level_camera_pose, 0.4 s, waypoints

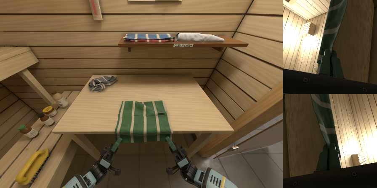R 138 508 213, -54 -61 58, -2 -68 -74, 2. L -114 515 211, 55 -61 57, -1 68 73, 2. Base. Head 0 42. Camera 1262, 0 67 74, 100 0 0
R535627303446439558498432426002 L471629303555439557499568573002 B500500500 E500500

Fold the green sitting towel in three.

R535627303446439558498433426000 L472629303555439557499568573000 B466500499 E499500
